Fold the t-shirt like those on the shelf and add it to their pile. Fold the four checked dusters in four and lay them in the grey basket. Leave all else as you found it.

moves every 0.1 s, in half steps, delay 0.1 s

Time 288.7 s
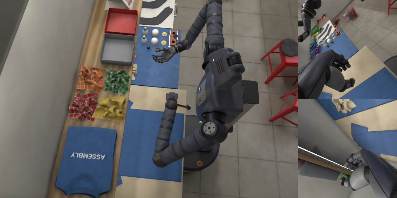C567 R513854480414453479462586465032t515523624i521570625m504570625r488571622l472572610e599788524 L545891405500600500482500402032t515477624i521430625m504430625r488429622l473427609e521846305

R470506551436556497500e492548504
R472514543461552495500
R479522537475548492500
R488526534479546487500
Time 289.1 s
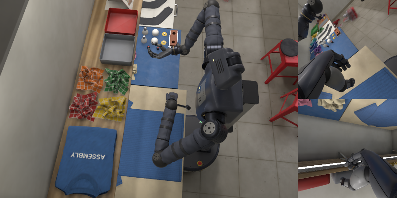C567 R507856493416459536445567450032t515523624i521570625m504570625r488571622l472572610e598797525 L545891405500600500482500402032t515477624i521430625m504430625r488429622l473427609e521846305

R501534534481544481500e518550496
R510540533481542476500e526552492
R523548533478542471500e532554488
R526548528474540472500e532550488
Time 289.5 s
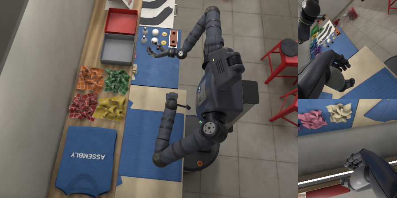C567 R508865502429478567440569459032t515523624i521570625m504570625r488571622l472572610e601809524 L545891405500600500482500402032t515477624i521430625m504430625r488429622l473427609e521846305

R532552524469538473500e535550484
R537556521464538475500e539552479
R540558518457540479500e544554475
R542556512451540481500e546556469
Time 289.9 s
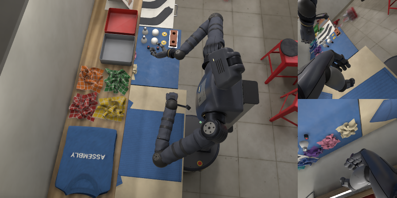C567 R517878508451510586442570459032t515523624i521570625m504570625r488571622l472572610e609820520 L545891405500600500482500402032t515477624i521430625m504430625r488429622l473427609e521846305

R544554507451540483500e548556466
R546550501449538487500e549550462
R546546495449536489500e548548457
R544540488450534491500e546544457
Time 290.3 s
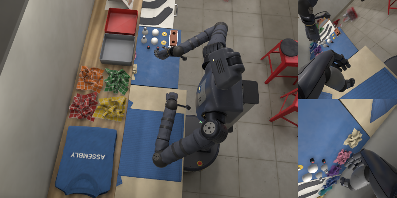C567 R528891509480548585436559452032t515523624i521570625m504570625r488571622l472572610e620832512 L545891405500600500482500402032t515477624i521430625m504430625r488429622l473427609e521846305

R544532483451532494500e545538456
R542526483453530497500e543532454
R538520481454528499500e541528453
R534514480458526500500e538526456
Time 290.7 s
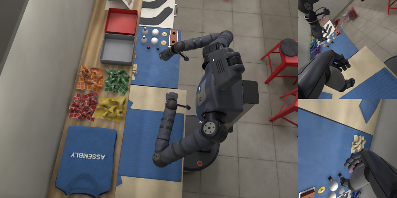C567 R538899505500577564426543449032t515523624i521570625m504570625r488571622l472572610e630841502 L545891405500600500482500402032t515477624i521430625m504430625r488429622l473427609e521846305

R532508479460524501500e536522457
R529502482463522504500e534520457
R526498486466522505500e531516458
R523496487468520506500e529512459
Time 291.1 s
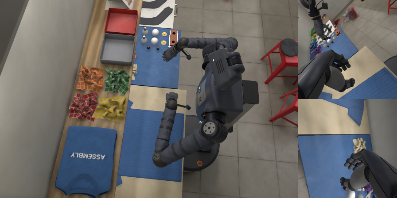C567 R545901500507592537416526453032t515523624i521570625m504570625r488571622l472572610e638846492 L545891405500600500482500402032t515477624i521430625m504430625r488429622l473427609e521846305

R521492488470518507500e526510462
R520492492475516506500e522508465
R517490493478514507500e519508469
R515490494481514506500e518506472
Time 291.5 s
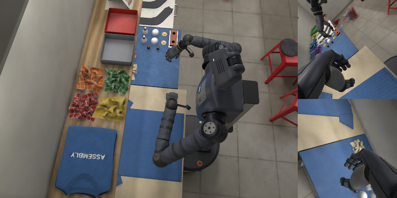C567 R550899497506599516409512460032t515523624i521570625m504570625r488571622l472572610e644848484 L545891405500600500482500402032t515477624i521430625m504430625r488429622l473427609e521846305

R514490496484512505500e515504475
R511490498485510506500
R509492499490508505500
R507494498492506504500
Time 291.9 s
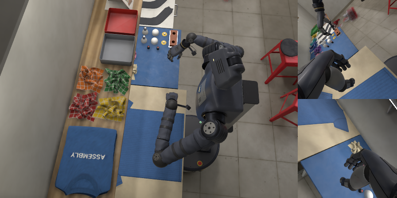C567 R552897495502600503405503468032t515523624i521570625m504570625r488571622l472572610e647849478 L545891405500600500482500402032t515477624i521430625m504430625r488429622l473427609e521846305

R504496499495504502500
R502498501497502501500
hold
hold
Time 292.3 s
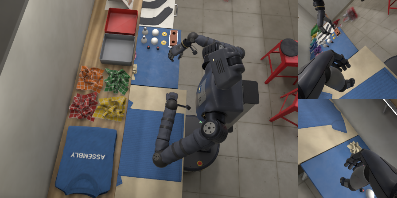C567 R553896495500600500405500470032t515523624i521570625m504570625r488571622l472572610e648849476 L545891405500600500482500402032t515477624i521430625m504430625r488429622l473427609e521846305

L500502500
R501508498e499510497 L500508500e496504499
R501522498e499524497 L501520498e496516499
R500534500e501536498 L500534500e499532497
R500544500e499542497 L500546500e503542499
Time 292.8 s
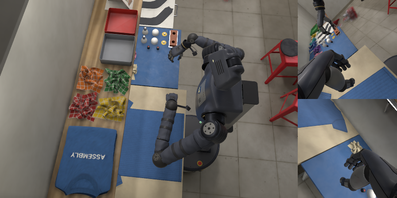C567 R553900495500600500405500470032t515523624i521570625m504570625r488571622l472572610e648851476 L545895405500600500482500402032t515477624i521430625m504430625r488429622l473427609e520848305

R500548500e499542497 L500550500e503544499
R500544500e500540500 L498544499e501540498
R500542500e500540500 L500540500e501540498
R500540500e500540500 L500538500e501540498
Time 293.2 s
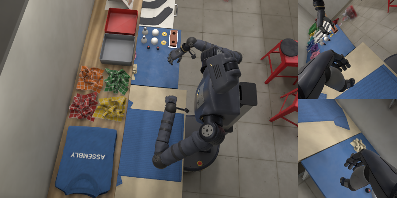C567 R553910495500600500405500470032t515523624i521570625m504570625r488571622l472572610e648861475 L545905405500600500482500402032t515477624i521430625m504430625r488429622l473427609e521857304

R500536500e500540500 L500538500e500538500
R500536500e500538500 L500538500e500538500
R500538500e500538500 L500538500e501538498
R500536500e500538500 L500536500e500538500
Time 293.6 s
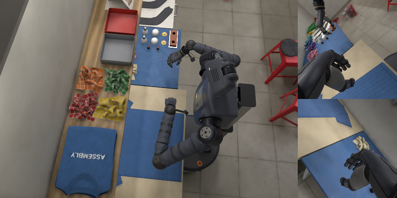C567 R553919495500600500405500470032t515523624i521570625m504570625r488571622l472572610e648869475 L545914405500600500482500402032t515477624i521430625m504430625r488429622l473427609e521865304

R500534500e501538503 L500534500e498536499
R500526500e502536505 L500526500e496534501
R500512500e501522503 L500512500e496520501
hold
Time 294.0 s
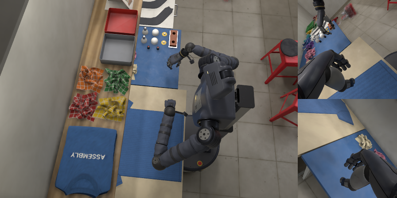C567 R553925495500600500405500470032t515523624i521570625m504570625r488571622l472572610e648878476 L545920405500600500482500402032t515477624i521430625m504430625r488429622l473427609e520874304

hold
hold
hold
R500502500
B500500507
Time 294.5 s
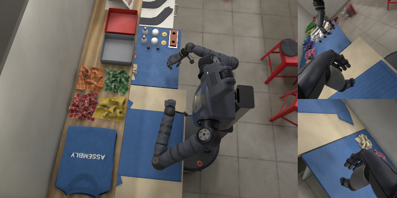C567 R553925495500600500405500470032t515523624i521570625m504570625r488571622l472572610e648878476 L545920405500600500482500402032t515477624i521430625m504430625r488429622l473427609e520874305

B500500519
B500500527
R499500497 B500500522
hold
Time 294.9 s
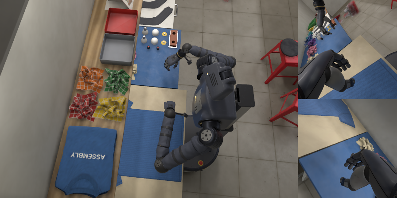C567 R547925492500600500406500465032t515523624i521570625m504570625r488571622l472572610e644878478 L544920402500600500488500401032t515477624i521430625m504430625r488429622l473427609e524874301

B500500501
R501500503 B500500501
B500500504
B500500506
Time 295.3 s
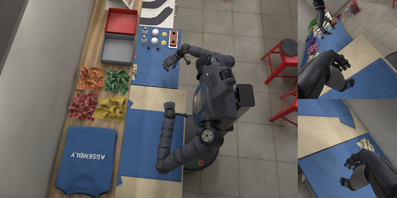C567 R546925491500600500407500464032t515523624i521570625m504570625r488571622l472572610e642878478 L543920401500600500489500401032t515477624i521430625m504430625r488429622l473427609e526874299

B500500507
B500500509
B500500510
B500500511
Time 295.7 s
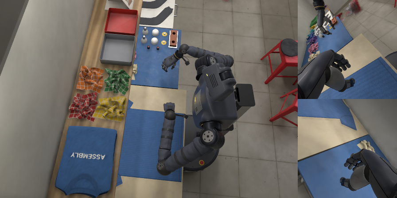C567 R543925490500600500408500461032t515523624i521570625m504570625r488571622l472572610e640878479 L543920400500600500491500400032t515477624i521430625m504430625r488429622l473427609e528874297

B500500512
B500500514
B500500515
B500500515
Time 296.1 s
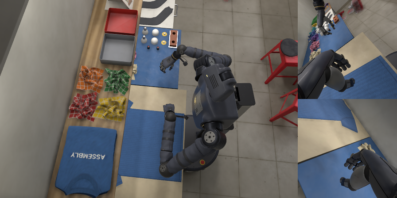C567 R539925487500600500409500458032t515523624i521570625m504570625r488571622l472572610e636878480 L542920397500600500495500400032t515477624i521430625m504430625r488429622l473427609e531874295

B500500515
B500500516
B500500517
B500500518
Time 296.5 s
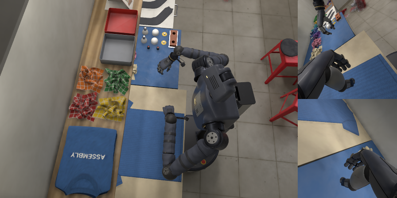C567 R534925484500600500412500453032t515523624i521570625m504570625r488571622l472572610e632878482 L542920394500600500500500400032t515477624i521430625m504430625r488429622l473427609e535874291

B500500518
B500500517
B500500517
B500500517
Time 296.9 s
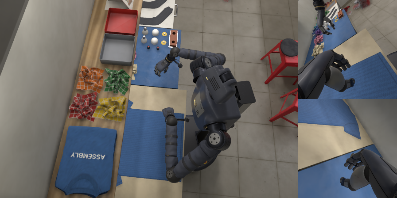C567 R529925480500600500414500449032t515523624i521570625m504570625r488571622l472572610e626878483 L541920391500600500506500400032t515477624i521430625m504430625r488429622l473427609e540874287

B500500517
B500500516
B500500516
B500500515
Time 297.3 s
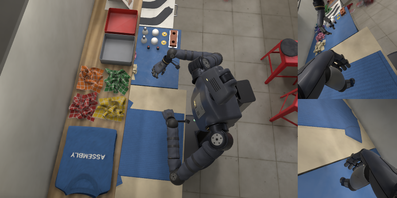C567 R524925476500600500417500444032t515523624i521570625m504570625r488571622l472572610e621878484 L541920387500600500511500401032t515477624i521430625m504430625r488429622l473427609e546874284

B500500514
B500500513
B500500512
B500500511
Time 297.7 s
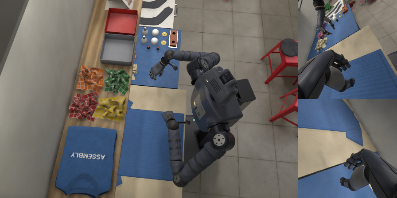C567 R520925472500600500419500441032t515523624i521570625m504570625r488571622l472572610e617878485 L541920385500600500515500401032t515477624i521430625m504430625r488429622l473427609e550874282

B500500510
B500500509
B500500507
B500500505
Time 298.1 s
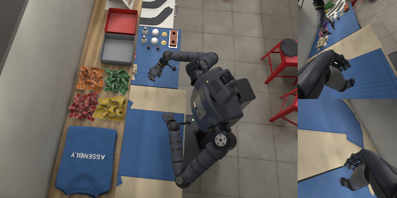C567 R518925470500600500421500438032t515523624i521570625m504570625r488571622l472572610e614878485 L541920383500600500518500402032t515477624i521430625m504430625r488429622l473427609e553874280

B500500504
B500500503
hold
hold
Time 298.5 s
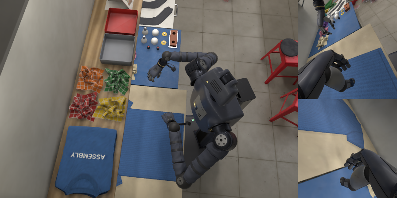C567 R517925469500600500422500438032t515523624i521570625m504570625r488571622l472572610e612878485 L541920382500600500519500402032t515477624i521430625m504430625r488429622l473427609e555874279

hold
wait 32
R484502490500498500500 L507504504500502500500
R466504482500496500500 L513506511500504500500
R453506478500496500500 L516508514500506500500
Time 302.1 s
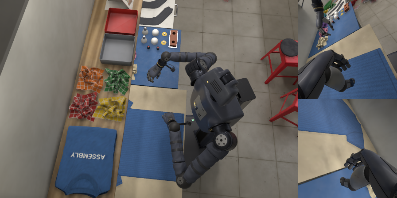C567 R514925467500600500422500437032t515523624i521570625m504570625r488571622l472572610e611879486 L542921383500600500518500402032t515477624i521430625m504430625r488429622l473427609e555875280

R446506471500496500500 L518510515500506500500
R441506467500494500500 L520512515500508500500
R438506466500492500500 L523512519500508500500
R432508464500494500500 L525512521500508500500
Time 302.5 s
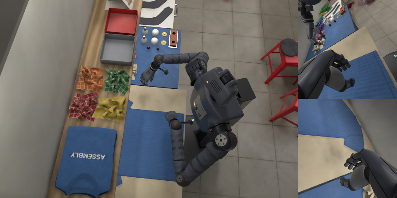C567 R502927461500600500425501434032t515523624i521570625m504570625r488571622l472572610e598883489 L546923386500600500512500401032t515477624i521430625m504430625r488429622l473427609e554877282

R428510463499494502500 L525512521500508500500
R426508462499492502500e418522491 L527514520500508500500
R427508460500492500500 L527514520500510500500
R429508461499494502500 L527514520500510500500
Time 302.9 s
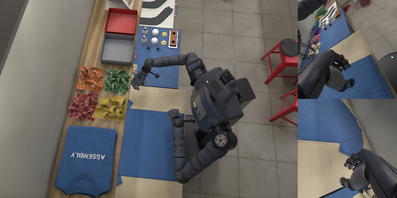C567 R486929453500600500429500429032t515523624i521570625m504570625r488571622l472572610e580888489 L552926391500600499506499400032t515477624i521430625m504430625r488429622l473427609e554880287

R431510462499494502500 L526514522503508499500
R434510465499492502500 L525516519501508498500
R437510468499492502500 L523516519500508500500
R443512470500494500500 L522516516500508500500
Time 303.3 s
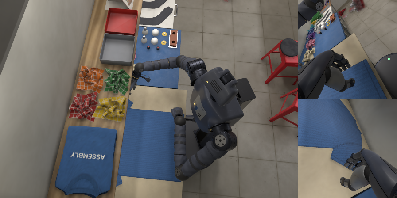C567 R471931445500600500433500426032t515523624i521570625m504570625r488571622l472572610e562890486 L558929395500600500499500400032t515477624i521430625m504430625r488429622l473427609e554883291

R450512472500496500500 L521516513500506500500
R459512478499496502500 L519516513500506500500
R466512482499496502500 L516516510
R473514487 L514518507502504501500
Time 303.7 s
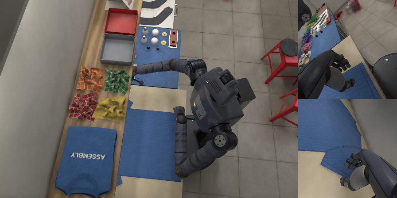C567 R460934440500600500436500423032t515523624i521570625m504570625r488571622l472572610e550891480 L562933398500600500495500400032t515477624i521430625m504430625r488429622l473427609e555885295

R476516490500498500500 L513522506
R480518491500496500500 L511524504500502500500
R482522492 L511524504500504500500
R486522493499498502500 L511524506
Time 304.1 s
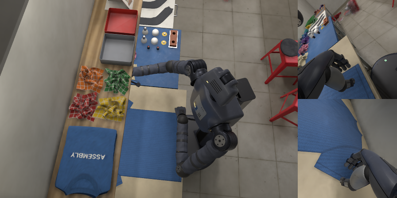C567 R455938437500600500438500422032t515523624i521570625m504570625r488571622l472572610e545892476 L565938400500600500492500400032t515477624i521430625m504430625r488429622l473427609e557888296

R487520494499498502500 L509524505500502500500
R489516496500498500500 L508518503
R491512497 L504514499
L503508499
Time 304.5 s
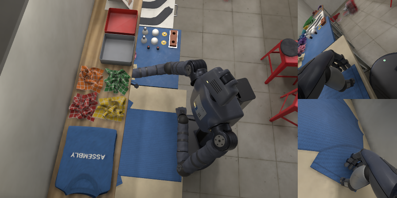C567 R452942436500600500439500421032t515523624i521570625m504570625r488571622l472572610e542892473 L567942400500600500491500400032t515477624i521430625m504430625r488429622l473427609e558889297

hold
hold
hold
R500504500 L500504500
R500508500 L500506500
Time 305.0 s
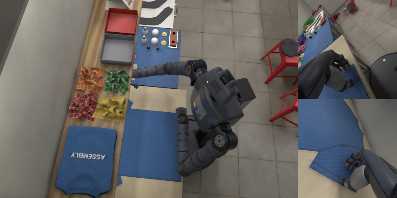C567 R452943436500600500439500421032t515523624i521570625m504570625r488571622l472572610e541892472 L567943400500600500491500400032t515477624i521430625m504430625r488429622l473427609e559890297

R500508500 L500508500
R500508500 L500510500
R500508500 L500510500
R500506500 L500506500
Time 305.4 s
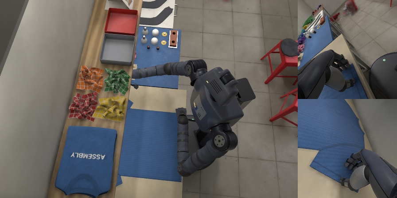C567 R452945436500600500439500421032t515523624i521570625m504570625r488571622l472572610e541893472 L567945400500600500491500400031t515477624i521430625m504430625r488429622l473427609e559890297

R500504500 L500504500
hold
Lt500499500
Rt501501500
Rt500502500i500499500r500496500l500496500 Lt500498500r500504500l500504500
R499502497t501507498i500496499m500498499r500493500l500494500 L499504497t501492498i500504499m500502499r500507500l500507500
Rt501514497i500493499m500496499r500494500 L499504496t501485497i500508499m500504499l500506500
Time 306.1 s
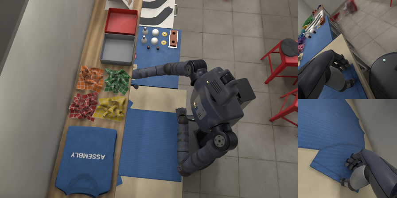C567 R452945436500600500439500421031t515523624i521570625m504570625r488570622l472572610e541893472 L567945401500600500491500400032t515477624i521430625m504431625r488430622l473428609e559890298

R497504497t502523493i500488497m500494498l500496500 L500504494t502475492i500513497m500507498
R497502497t503530488i499484495m500492497 L499502496t504468486i499517494m500509497
R498500495t504529486i499483494m500490497r500498500l500497500 L499502496t504471486i499516494m500510497r500503500l500503500
Rt503520490i499486495m500492498r500497500l500497500 L499500496t503480490r500503500l500504500
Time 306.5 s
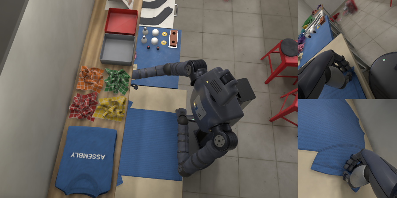C567 R451946435500600500439500421002t517545619i521559623m504563623r488564622l472566610e541893471 L567946400500600500491500400002t516456619i521441623m504437623r488436622l473434609e560890297

R497500497t503516492r500496500l500497500 L499500496t503482491i500514495m500506499r500504500l500504500
R497500497t503517490i500483493m500495499r500496500l500496500 L498500495t503479489i500518494m500507498r500504500l500504500
R496500494t504521488i500480492m501493498r500495500l500496500 L498500493t504476487i500520493m501508498l500503500
R496502494i499479492l500496500 L500500494t504475486i499521492m501508497r500503500l500503500
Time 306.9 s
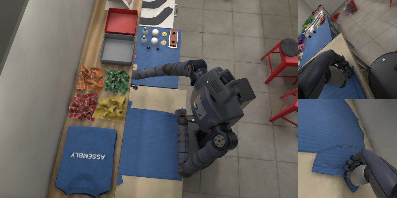C567 R451946435500600500439500421000t516550618i520560624m504557622r488560622l472562610e540893471 L567946399500600500491500400000t517454619i521440624m504441623r488440622l472438609e560890296

R498502495t503521487m500494498r500497500 L500502494t504474485i498522491m501509497r500503500l500503500
R498502495t504522486i498478491m500493498r500497500l501497500 L500502494t504474485i496522491m500510497r500504500l500503500
Rt505523486 L499502496m500511496l500503500
Ri501477490r500498500l500498500 Lt504476485m500512495r500503500l500503500
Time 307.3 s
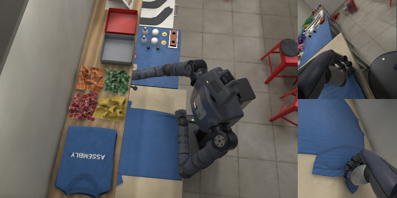C567 R450946433500600500439500421000t516550618i519559625m504555622r488556622l472558610e539893470 L567946397500600500491500400000t516450618i528445624m505441624r488444622l472442609e560889294

Rt503516490i495486493m500494498r500497500l500497500 L499502497t506476485i496521490m501513495r500503499
R498498499t503510494i496491496 Ll500502500
Rt501478513i500509505m500503504r500496500l500496500 Li498522490
Rt502480513i500507505m501500503r500494500l500494500 Lt507475485m501514494r500502500
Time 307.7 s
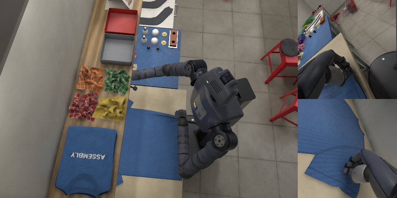C567 R450946433500600500439500421000t513563612i521547621m503551622r488553622l472555610e539893469 L566945397500600500491500400000t513449618i522443625m504441625r487446622l472445609e560889294

Ri498504504m501499503
R500500500t501485508i499499501m500496501 Li498523489
Rt501486507i499496500m500495500 Lt507475484m501515494l500501500
Rt501487507i499494499 Lr500502499
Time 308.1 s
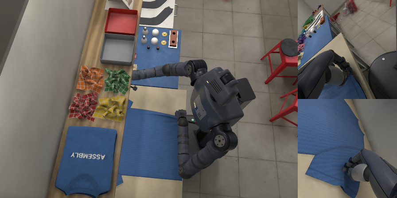C567 R450945433500600500439500421000t514559618i522552626m503551626r487547622l472549610e539893469 L566945397500600500491500400000t513449619i521443625m504441626r487447622l472446609e560889294

R500500500m501497499 L500500500500500500500
Rt502491504i498494498m501497498 Lt507474483m500515493
Rt503506497i497483494m502492496 Li496523489
R500502500t505521487i496475488m502488493
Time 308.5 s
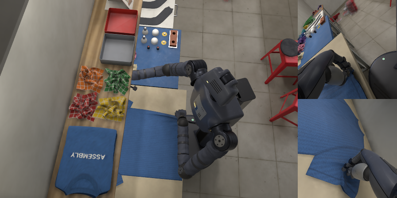C567 R450945433500600500439500421000t514558620i523553627m503549626r488547622l472549610e539893470 L566945397500600501491501400000t514449619i523443625m504441626r487448622l472447609e560889294

Rt506528481i494471485m502486492
Rt506527481i494475487 Lr501502500l500501500
Li497524489
hold
Ri495475486 Lt507473483m502515493
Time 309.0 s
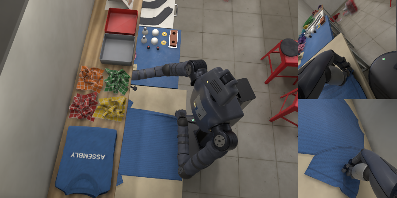C567 R450945433500600500439500421000t513561618i522549625m504548626r488547622l472549610e539893469 L566945397500600500491500400000t513450619i522443626m503441626r488449622l472448609e560889294

Rt507524483 Li498524488m502515493
hold
Lm501516493
Ri496477487
Lt507472482l500501500
Lr500502499
hold
Ri496477487
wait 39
R500496500
R502490501
R502488501
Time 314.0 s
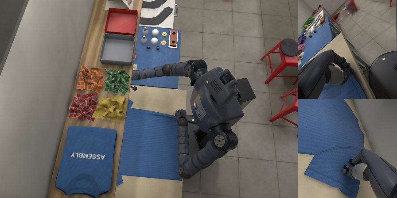C567 R450945433500600500439500421000t513562618i522547624m503548626r488547622l472549610e539893470 L566945397500600501491500400000t513450619i522444626m505441626r487449622l472449609e560889294

R502490501t507523484i496479489r500501500
Rt505509494i498488494m501497497r499508501l499506501
R501498503t502479505i499509501m500514500r499521502l498519501
Rt502458507i502525500m500523500r499530501l499527500
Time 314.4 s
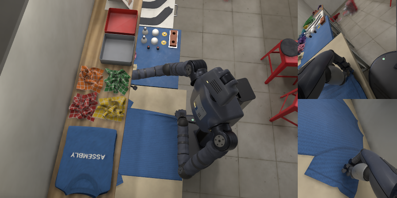C567 R450943433500600500439500421000t513561618i521549625m503548626r487548622l472550610e539892470 L566945397500600501491500400000t513450619i522444626m505441626r487449622l472449609e560889294

R502498501t501458508i502529500m500523500r500521500l501521499
R502498501499500502500t500459510i502529501m500523502r501509498
R503498503t501462509i502524503m500515501r501504498l502507499
R503500503497500501500i500507500m501507500
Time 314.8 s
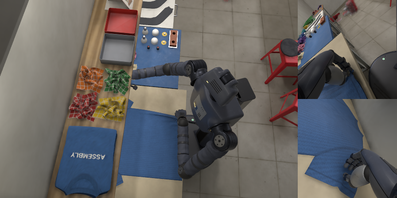C567 R450943434499600500439499421027t513529624i522571624m503571625r487575623l472575610e540892471 L566945397500600501491500400000t513450619i522444626m505441626r487449622l472449609e560889294

R502500501t501494500
R502500501
R502498501t501500499i499500501
R501498503497500501500t501501499i499499501
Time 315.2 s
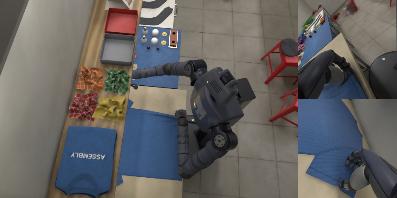C567 R451943434499600499439498421047t514516625i522578624m504578625r487578621l473580609e541893471 L566945397500600501491500400000t513450619i522444626m505441626r487449622l472449609e560889294

Rm500499500
R502500501
R502500501
hold
